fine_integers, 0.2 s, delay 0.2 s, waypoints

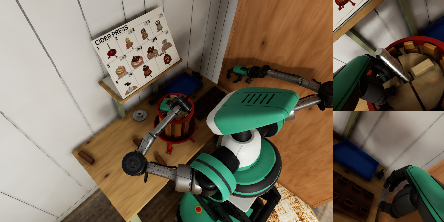R 383 -465 217, 28 -2 -96, 96 -2 28, 28, tips 15 25 124, 24 68 125, 6 68 125, -10 40 66, -22 39 59. L 465 28 264, 1 -7 -100, -100 0 -2, 13, tips 15 -33 124, 24 -61 125, 6 -61 125, -10 -43 56, -22 -42 51. Base. Camera 2 517 1168, 43 -42 -80, -72 -70 -1
38325,-46459,21742,20860,20359,2839,2760,1487,2543,12445,2375,6788,12496,615,6817,12526,-992,4005,6592,-2160,3944,5903,46469,2769,26431,21869,-21957,964,1283,1513,-3334,12411,2355,-6107,12511,584,-6126,12507,-1047,-4293,5565,-2194,-4169,5060,0,0,0

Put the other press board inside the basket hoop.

38396,-46484,21686,20851,20368,2862,2784,1500,2494,12442,2374,6793,12494,608,6747,12514,-996,3998,6594,-2085,3935,5741,46514,2716,25859,21732,-21913,1102,0,1733,-5133,11810,2204,-5123,12190,547,-5261,12149,-978,-4234,5621,-2120,-4088,5118,-3,-39,-8
